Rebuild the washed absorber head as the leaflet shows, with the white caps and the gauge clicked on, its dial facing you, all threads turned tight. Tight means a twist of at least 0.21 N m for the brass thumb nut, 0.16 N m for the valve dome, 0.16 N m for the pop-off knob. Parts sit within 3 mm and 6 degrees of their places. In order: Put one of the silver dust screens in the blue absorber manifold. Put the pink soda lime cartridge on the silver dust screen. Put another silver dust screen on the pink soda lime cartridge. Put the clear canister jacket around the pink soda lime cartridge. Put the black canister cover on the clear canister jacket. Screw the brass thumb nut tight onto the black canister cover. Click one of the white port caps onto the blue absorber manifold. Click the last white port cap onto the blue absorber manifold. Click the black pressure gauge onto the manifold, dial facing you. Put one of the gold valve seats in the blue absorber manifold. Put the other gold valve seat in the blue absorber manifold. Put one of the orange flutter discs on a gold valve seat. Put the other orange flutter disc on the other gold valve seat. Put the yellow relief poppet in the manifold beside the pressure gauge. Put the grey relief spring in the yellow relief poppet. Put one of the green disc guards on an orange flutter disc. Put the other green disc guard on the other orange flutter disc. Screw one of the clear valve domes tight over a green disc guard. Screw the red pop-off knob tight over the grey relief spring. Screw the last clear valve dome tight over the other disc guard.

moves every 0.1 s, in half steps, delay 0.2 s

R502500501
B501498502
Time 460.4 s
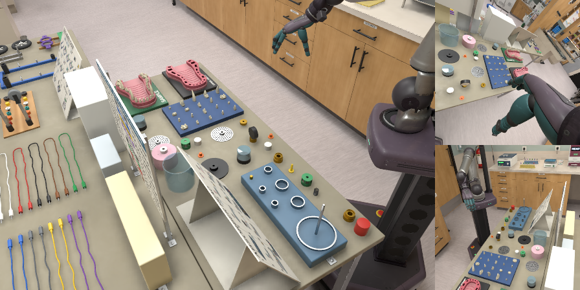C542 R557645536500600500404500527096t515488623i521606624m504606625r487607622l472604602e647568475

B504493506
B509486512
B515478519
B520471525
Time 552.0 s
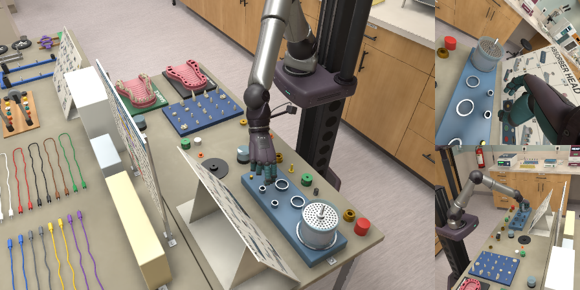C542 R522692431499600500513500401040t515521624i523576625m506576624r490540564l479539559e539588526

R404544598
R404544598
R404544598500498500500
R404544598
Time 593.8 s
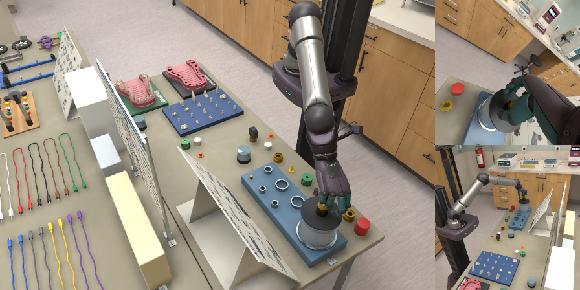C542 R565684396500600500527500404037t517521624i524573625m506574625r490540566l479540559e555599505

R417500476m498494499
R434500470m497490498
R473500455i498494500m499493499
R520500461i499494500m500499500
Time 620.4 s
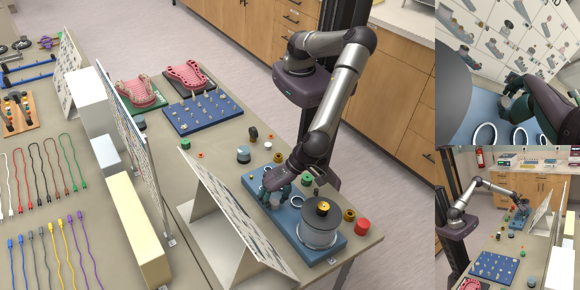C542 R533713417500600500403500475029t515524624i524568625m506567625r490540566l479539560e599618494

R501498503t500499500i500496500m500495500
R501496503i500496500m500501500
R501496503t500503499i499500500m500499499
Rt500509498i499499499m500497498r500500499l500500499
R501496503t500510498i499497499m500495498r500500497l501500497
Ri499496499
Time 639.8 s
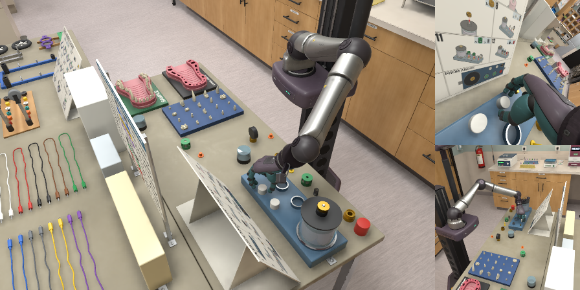C542 R524713433500600500413500549040t515520624i524574626m506574626r490540566l478539559e595625490

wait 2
Rt500505500i500494500m500494500
R499496502
R499498502t500505500i500494500m500494500
Rt500504500i500494500m500494500
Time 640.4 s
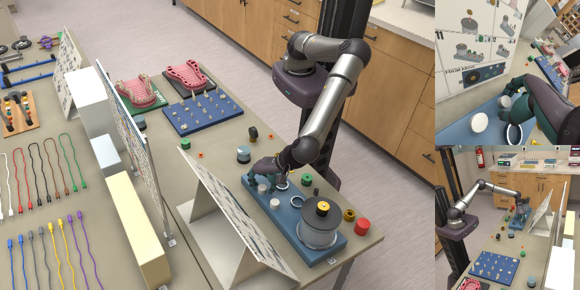C542 R525713433500600500413500549034t515522624i524571626m506571626r490540566l478539559e595625490

Rt500504500i500494500m500494500
Rt500499500i500494500m500494500
R501498503t500503499i499498499m500498498
R501496503t500509498i499497499m500497498r500500499l500500499
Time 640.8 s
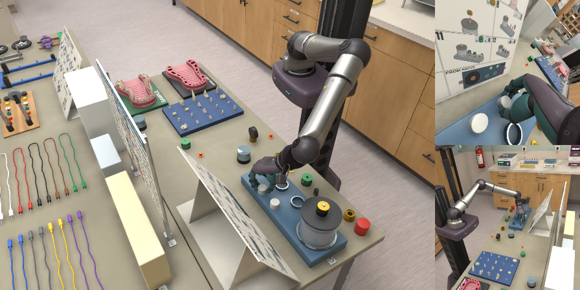C542 R524713433500600500413500550025t515524625i525564626m506565627r490540566l478539559e595625490

Rt501514497i499496498m500495497r500500497l501500497
Ri499495498
Ri499494498m500493498r500500497l501501497
Rr500500497
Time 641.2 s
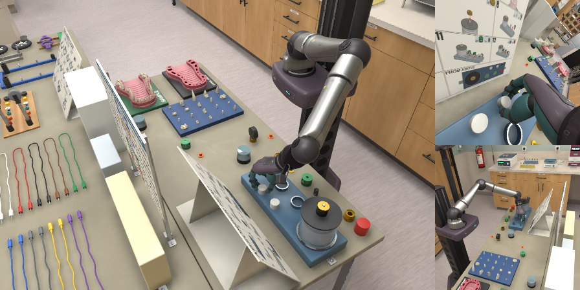C542 R524713433500600500413500549023t515527624i524565625m506565625r490540563l479539557e595625490

Rr500500497l500500498
R501496503r500500497l500500498
hold
Rr500501497l500501498
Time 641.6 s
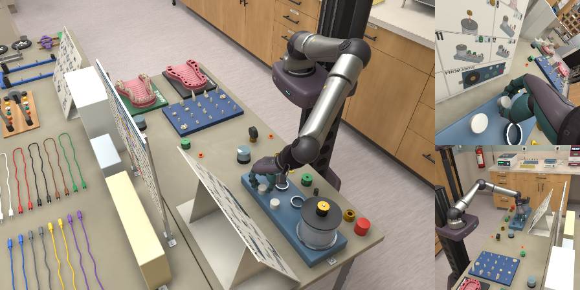C542 R524713433500600500413500550023t515526624i524564625m506565626r490540559l479540554e595625490

hold
Re478480502
Rr499501499l500501498e460466504
Re444456506
Re441460507
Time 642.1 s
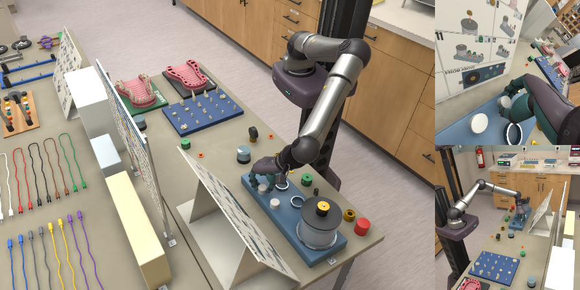C542 R524713433500600500413500550023t516526624i524564625m506565626r490541557l478541552e593623490

Rt500512497r500502499e440464506
Re439468508
Re437472507
Rt500510498i499496499m500495498e437476507
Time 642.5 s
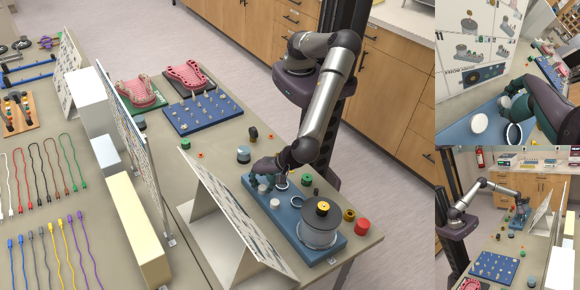C542 R524713433500600500413500550023t516526624i524564625m506565626r490542556l478542551e583616491

Rt500504499i500498499m500498499
R501498503t500499500i500501500m500501500
Rt500497500i500503500m500503500
R501496503t500495500i500505500m500505500
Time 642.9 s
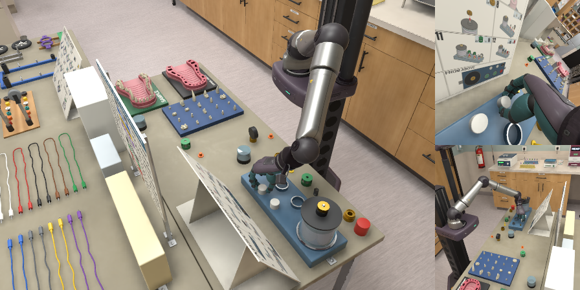C542 R524713433500600500413500549025t515525625i524565625m506566626r490543556l478542550e575613492

R500480504500498500500t500488499i500512500m500513499r500498503l500500503
R500460511500496500500t500492500r500497504l500499503
R501450541503486499500m500507500r500500505l501498506
R499454579505474498500m500501500r500499503l500499503
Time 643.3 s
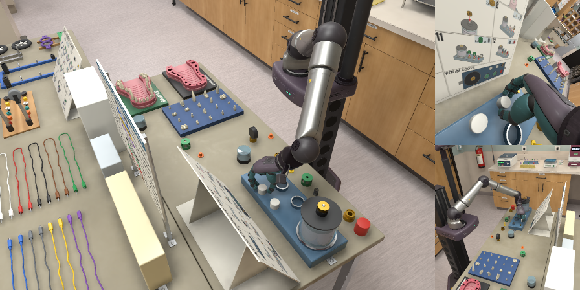C542 R524712433500600500413500549043t515517624i524574625m506575625r490542558l478542552e575611493

R499466611508462497500r500500502l501498503e509402575
R496476630508456497500r500500502l501499503
R499484633510454497500r500500502
R499488633510452497500r500500502l500500502
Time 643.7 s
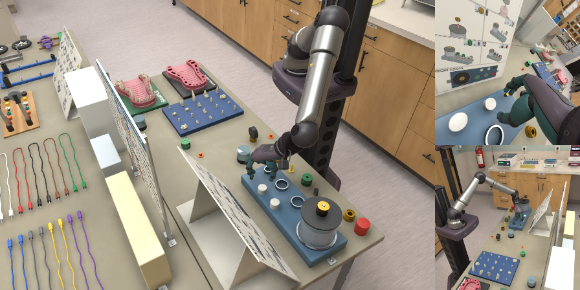C542 R524704448501600503406500533048t515515625i524578625m506578625r490541562l479539557e577597504

R498490630512452498500r500500502
R499490629511452500500r500500502
R499490629511452500500
R499490629511452500500
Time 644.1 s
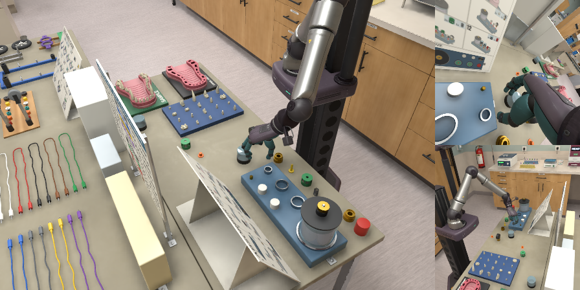C542 R523703469500600509400500507048t515515625i524578625m506578625r490541565l479539559e578585517

R498490630511452500500
R499492633510454502500
R499496633509456504500
R500504627507458503500
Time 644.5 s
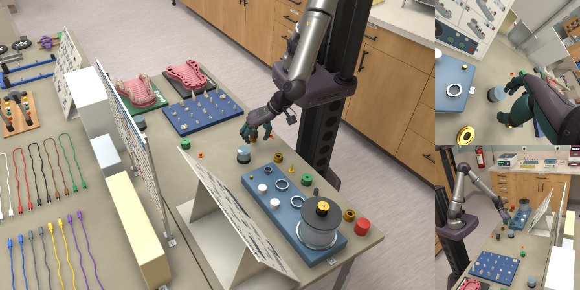C542 R522701489497599514402500480048t515515625i524578625m506578625r490541566l479539559e579576532

R502518600506468502500
R502532567504478500500e510504491
R503530536504488500500
hold
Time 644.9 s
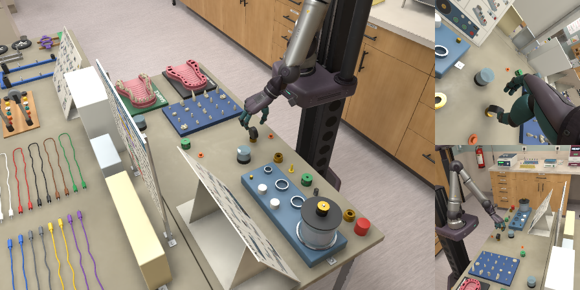C542 R522702506493598516408499462048t515515625i524578625m506578625r490541566l479539559e581574539

hold
hold
hold
hold
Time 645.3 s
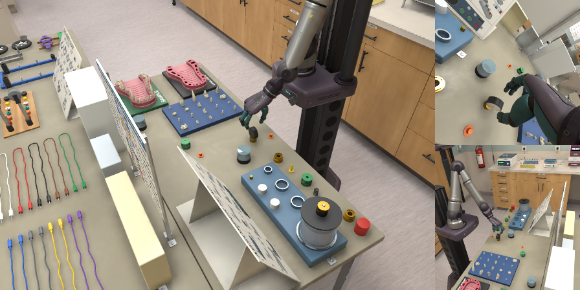C542 R523705508492598517409500459048t515515625i524578625m506578625r490541566l479539559e582575536

R499514502t500505500i500495500m500495500
R499530502
R499544502t500505500i500495500m500495500
R499548502t500505500i500495500m500495500
R499538502t500504500i500495500m500495500
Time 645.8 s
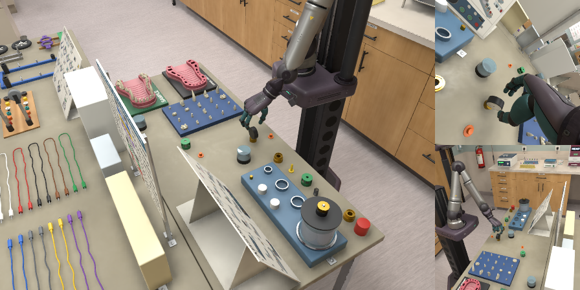C542 R522709508492598518409500459039t515519625i524573625m506573625r490541566l479539559e582577530

R501524503t500505500i500495500m500495500
R501512503t500505500i500495500m500495500
R501504503t499505500i500495500m500495500
Rt499505500i500495500m500495500
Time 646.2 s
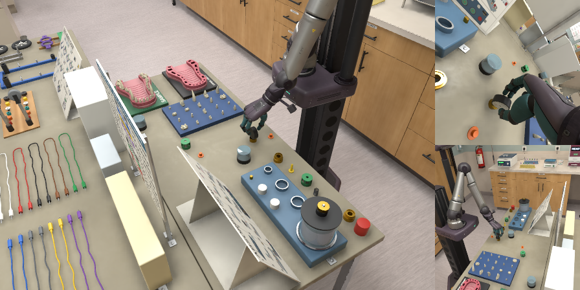C542 R522714508492598518409500459028t516524625i524567625m506568625r490541566l479539559e580580524

Rt500505500i500495500m500495500
Rt500505500i500495500m500495500
Rt500506500i500495500m500495500
Rt500505498i499498499m500498499
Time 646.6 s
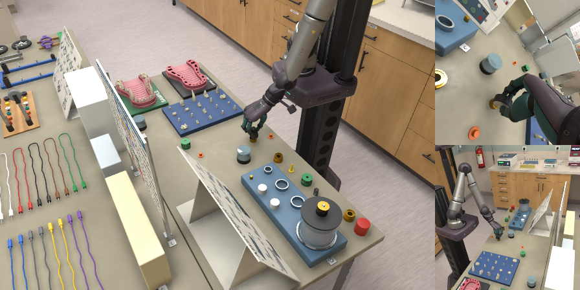C542 R522714508492598518409500459016t515530625i524561626m506561626r490541566l479539559e579581524

Rt501513496i498495498m500495497r500500498l500500498
Rt502521492i498491496m499492495r500500497l501500497
Rt503522492i498490496m499490495r500500497
R499494502i498489496r500500497l501501497
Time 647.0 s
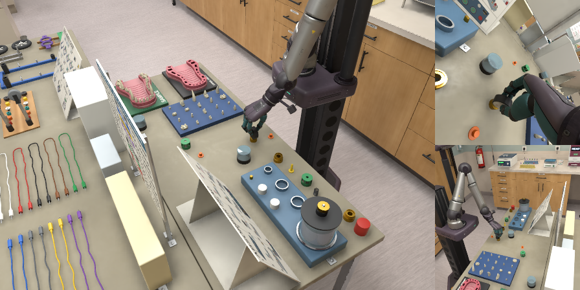C542 R522714508492598518409500459013t515532624i524560625m506560625r490541564l479539558e579581524

R499490502t502521493r500500497
R501482503r500500497l500500498
R501478503r500500497l500500498e519488523
R501474503e524488527
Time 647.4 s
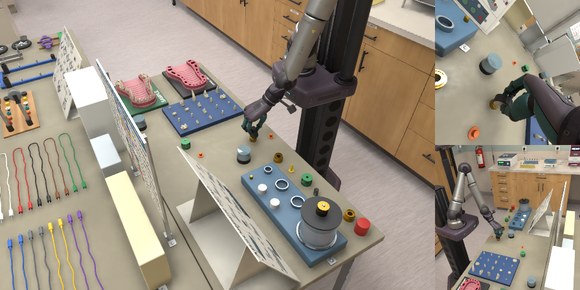C542 R522713508492598518409500459013t515533624i523560625m506560625r490541560l479540554e580580525

R499474502r500501498l500501498e522488526
R499480502e515490521
hold
Rr499501499l500501499
